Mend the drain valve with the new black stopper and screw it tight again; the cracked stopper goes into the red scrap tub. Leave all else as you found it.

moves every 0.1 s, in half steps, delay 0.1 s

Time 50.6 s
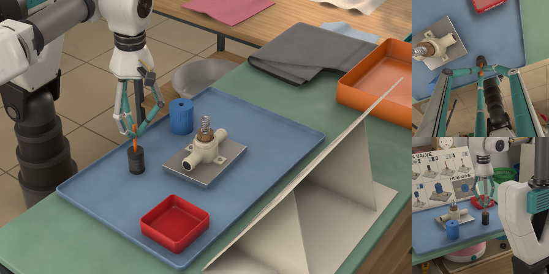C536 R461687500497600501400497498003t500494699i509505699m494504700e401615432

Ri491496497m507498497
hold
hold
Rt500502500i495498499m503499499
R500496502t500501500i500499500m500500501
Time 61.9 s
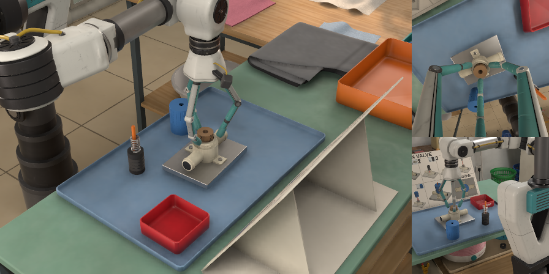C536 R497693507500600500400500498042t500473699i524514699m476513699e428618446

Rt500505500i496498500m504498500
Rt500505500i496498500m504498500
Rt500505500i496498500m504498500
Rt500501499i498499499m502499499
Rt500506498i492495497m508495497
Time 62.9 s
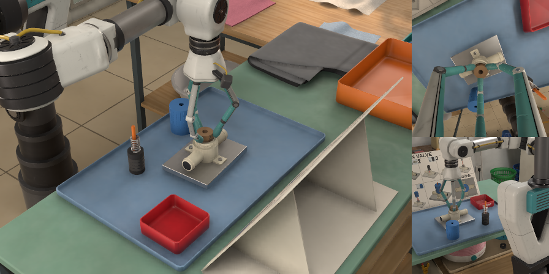C536 R497693507500600500400500498029t500480699i518511699m481511699e428618446

R500480504
R500458504e496478502
R500432504e496464506
R498418500e490458503
R493420484e480460497
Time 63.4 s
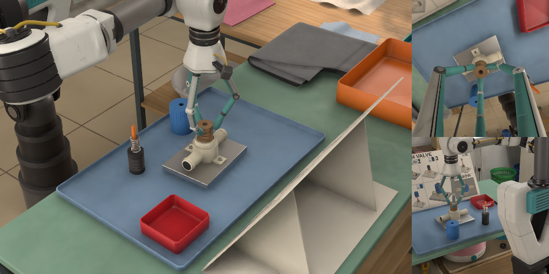C536 R497685507500600500400500498029t500480699i518511699m481511699e428614447

R486434461
R478464429
R470494402
R465516382e419526441
R462524373e415530443
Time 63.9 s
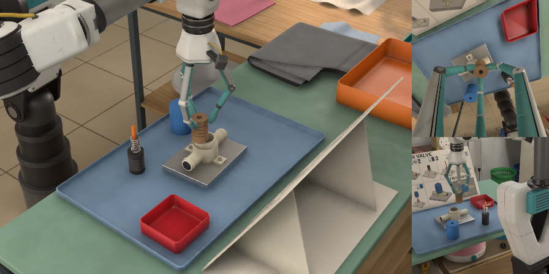C536 R493678493500600500400500498029t500480699i518511699m481511699e417612440

R460526369e411530446
R460528369e415532453
R462526369e416530459
R462528375e422528465
R469522392e437526474
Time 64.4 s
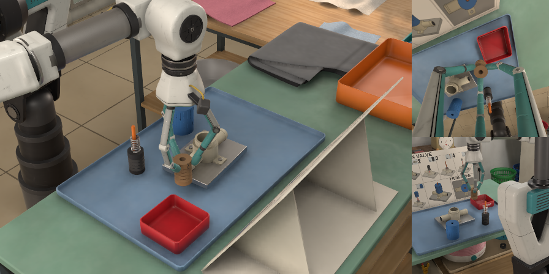C536 R485684465500600501400500498029t500480699i518511699m481511699e400618431

R475516416e451520481
R483508449
R492504473
R497500490
R498498498
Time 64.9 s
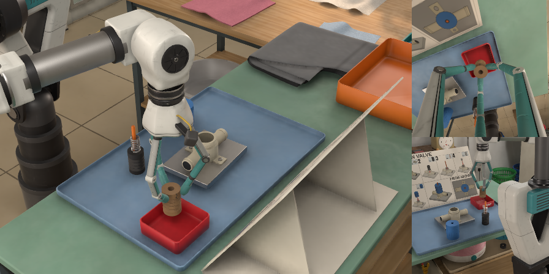C536 R481686453500600500400500498029t500480699i518511699m481511699e393621428

hold
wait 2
R502508504
R504520504
R504538504
R504548502
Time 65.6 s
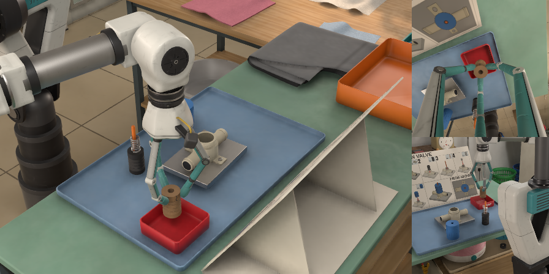C536 R482689453500600500400500498029t500480699i518511699m481511699e394622428

R502546502
R502538504
R502524504
R500514504
hold
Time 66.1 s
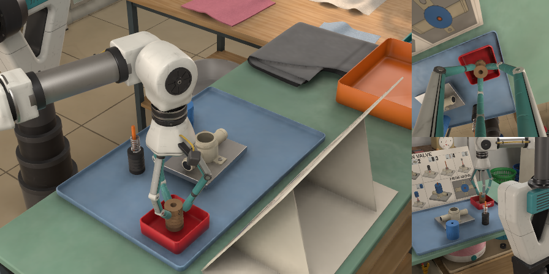C536 R482697453500600500400500498029t500480699i518511699m481511699e394626428

R500502502
hold
hold
hold
Rt500509498i488492496m513493496
Rt500503499i496497499m505497499
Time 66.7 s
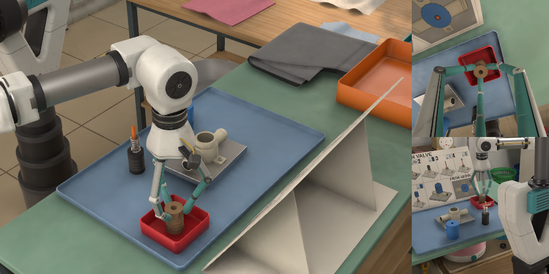C536 R482698453500600500400500498029t500480699i518511699m481511699e394626428

R498494504t500499500i501500500m499500500
Rt500499500i501501500m499501500
R498490502t500499500i501501500m498501500
R500488502t500498500i502501500m498501500
R500476502t500494500i504503500m496502500
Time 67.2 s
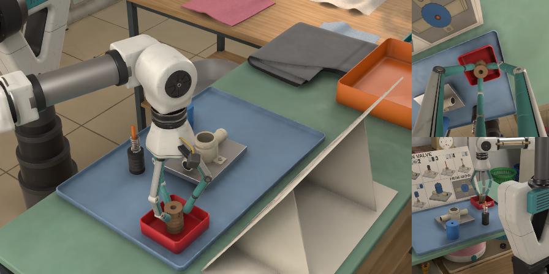C536 R482697453500600500400500498034t500478699i520512699m479512700e394626428

R498462506t500494500i505503500m496502500
R493440518t500495500m497502500e498468504
R484426537
R470428564
R456442589
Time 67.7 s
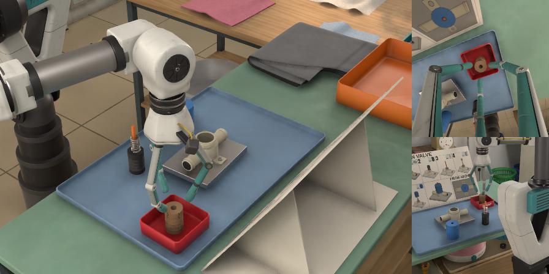C536 R481688456500600500400500498046t500471699i526515700m475515700e393620428

R447454607
R445458613
R443462617e502468508
R443464617
R443474617
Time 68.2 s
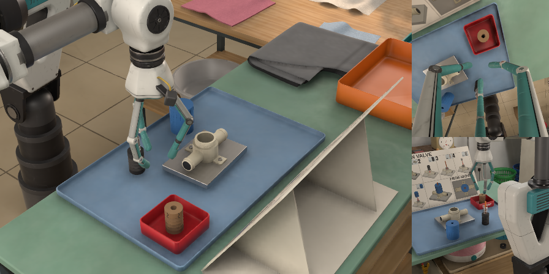C536 R471679477501600499400501498046t500470699i526515700m475515700e394614430

R445484613
R454494597
R463500576e513484509
R475500549
R486500527
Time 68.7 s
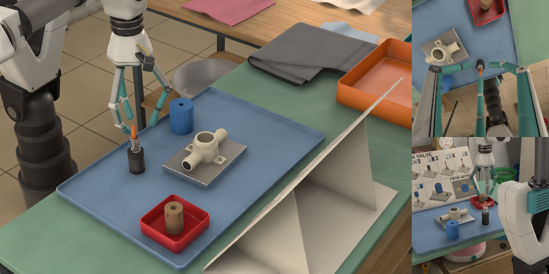C536 R461676497501600499400501498046t500470699i526515700m475515700e398609432

R493500514
R498500508
hold
hold
hold
R500512504
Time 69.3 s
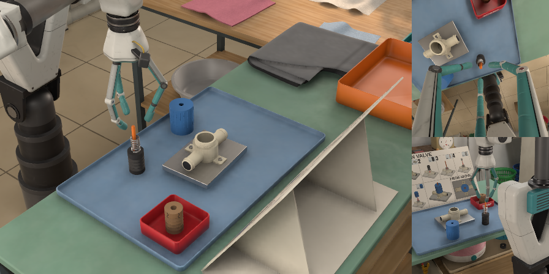C536 R460677499500600500400500498046t500470699i526515700m475515700e398609432

R498526504
R498550504
R500566504
R500576504
R500578504e503546490
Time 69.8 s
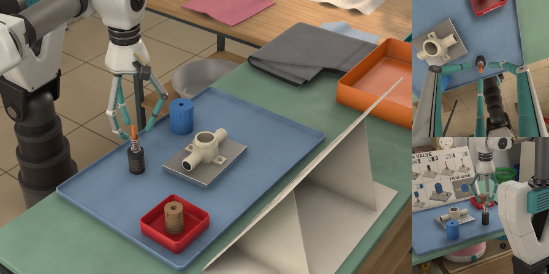C536 R460687499500600500400500498046t500470699i526515700m475515700e399615431

R498570502e498538492
R498558502
R498538502
R500524504
hold
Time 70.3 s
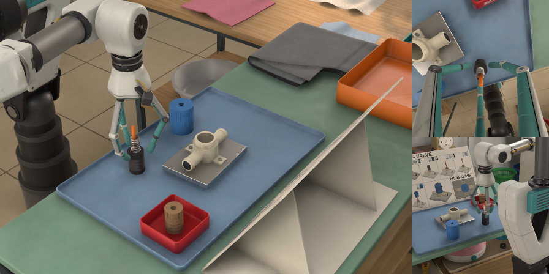C536 R460698499500600500400500498046t500470699i526515700m475515700e400620430

hold
R500500502
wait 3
R498498504t500502500i498498500m503498500
Rt500504500i496497500m505497500
hold
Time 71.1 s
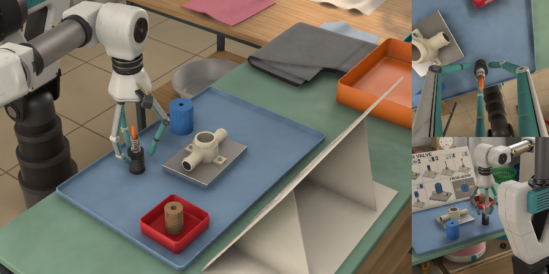C536 R460699499500600500400500498043t500472699i525514699m476514700e400621430

Rt500504500i496498500m505497500
Rt500504500i496498500m505497500
Rt500504500i496498500
Rt500504501i499500500m501500500
Rt500501500i497498499m504498499
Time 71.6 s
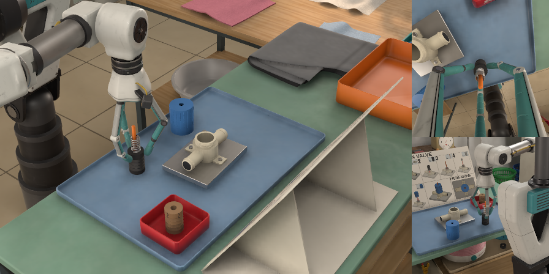C536 R460699499500600500400500498032t500477699i520511700m481511700e400621430

Rt500506498i490494497m511494496
Rt500511496i483490494m517490494
Rt500513495i481490493m518489493
hold
hold
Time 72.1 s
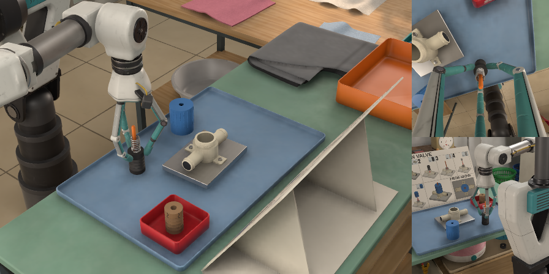C536 R460699499500600500400500498029t500479698i519511699m483510699e400621430

Rt500512497i483490494m518490493
hold
hold
R510482505
R522464507
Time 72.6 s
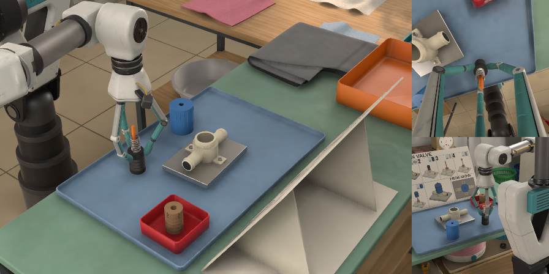C536 R460699499500600500400500498029t500479698i519511699m483510699e400621430

R541436513
R559418516500502502500
R577412521
R591416524e566454542
R605432526498500502500e577462551
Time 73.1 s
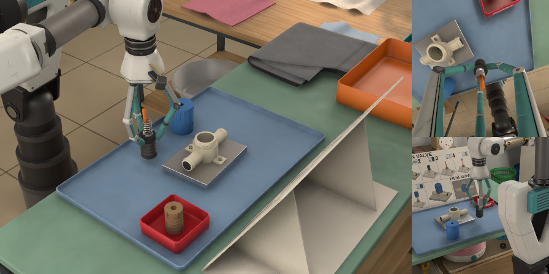C536 R470686501499600500400499499029t500479698i519511699m483510699e410613436

R612448529e581470555
R612462529
R605474526
R579500521500500500500
R551522513t500512497m518491494
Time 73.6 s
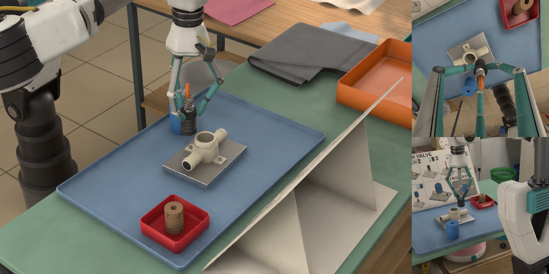C536 R492677507498600500400498499029t500479698i519511699m483510699e426609447

R526528506
R510520503
R502508502
hold
hold
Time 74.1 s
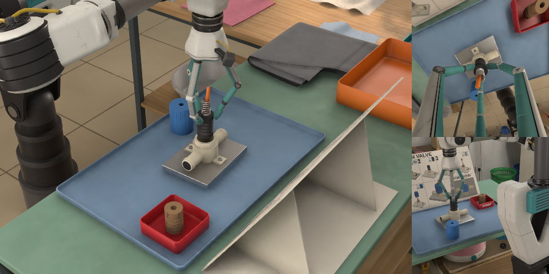C536 R497681507498600500400498499029t500479698i519511699m483510699e428612448

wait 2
R500500504
R498502506
R498504506
R498508506
R500510504
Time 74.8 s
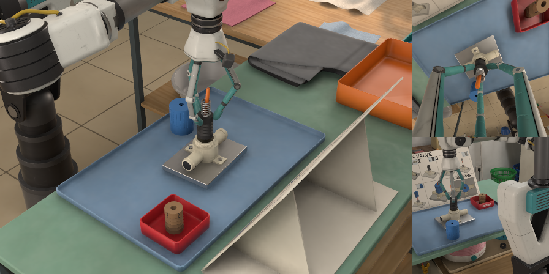C536 R497682508498600500400498499029t500479698i519511699m483510699e429612448

R500512504
R500512502
R500512502
R500512502e500506498
R500512502e500506498
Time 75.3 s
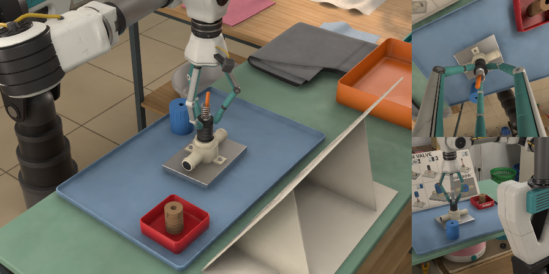C536 R497685508498600500400498499029t500479698i519511699m483510699e429614448

R498512504e498502498
R498512504
R498512504
R500514502
R500514502
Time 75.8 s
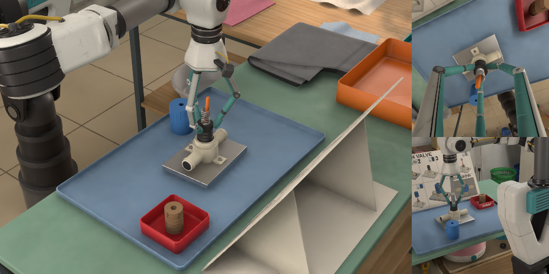C536 R497688508498600500400498499029t500479698i519511699m483510699e429614448

R500514502
R498512504
R500512502
R500512502
R500512502
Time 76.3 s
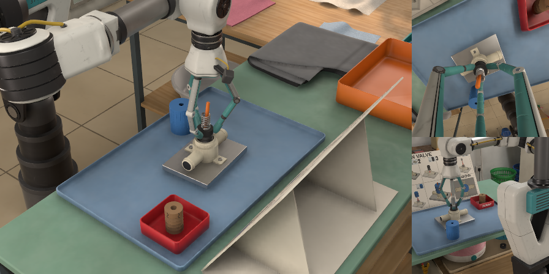C536 R497691508498600500400498499029t500479698i519511699m483510699e429616448

R498510504
R498506504
hold
hold
R500498502
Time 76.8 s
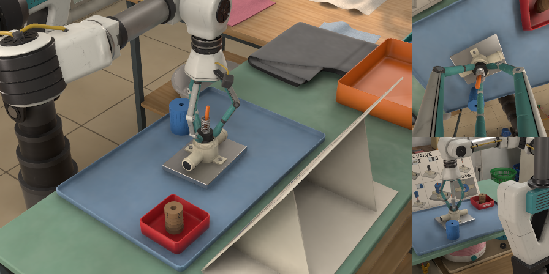C536 R497693508498600500400498499029t500479698i519511699m483510699e429617447

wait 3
Rt500506498i491495497m509495497
R500496502t500499500i500500501m500500501
R500494504i501500500m499500500
Rt500499500i501501500m499501500
R500492504t500498500i501501499m499501499
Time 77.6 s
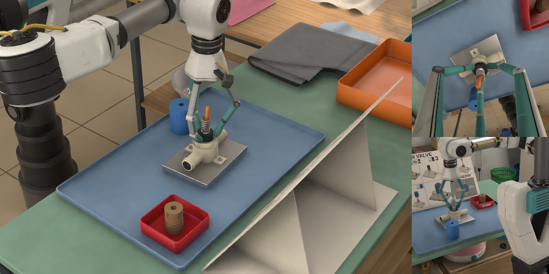C536 R497692508498600500400498499033t500477699i521512700m481511700e429617447

R500488502t500497500i502501500m498501500
R500472502t500491501i507504500m491505500
R498452502t500486501i511507500m487508500
R498422504500498498500t500488501i511507500m487507500e488462501
R498400504t500493500i507504500e490452505
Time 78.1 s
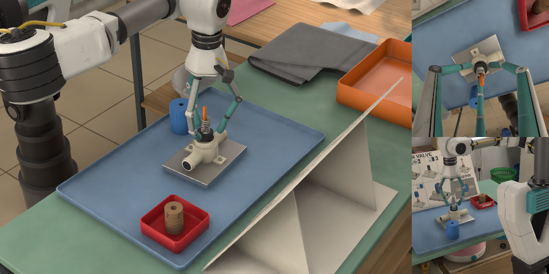C536 R497686508498600500400498499061t500463700i532518699m469518700e429614448

R498396504e489448509
R498412504500500498500e490458507
R500440502
R500464502
R500482502
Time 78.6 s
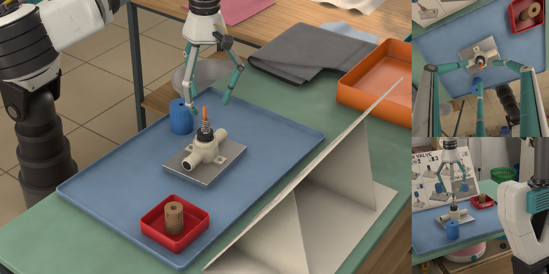C536 R497671508500600500400500498066t500460700i534520700m466520700e427606449

hold
R500494504
hold
hold
hold
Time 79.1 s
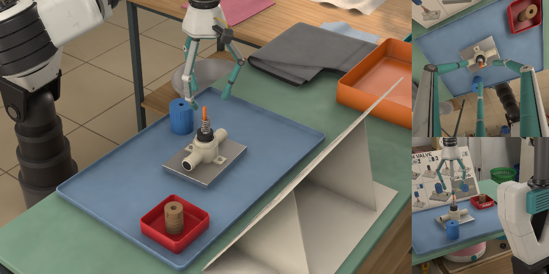C536 R497669508500600500400500498066t500460700i534520700m466520700e427605449

R493498518500496500500
R484500535500490500500
R470502562500486500500
R461508586498482500500
R456526599500480500500e525500522
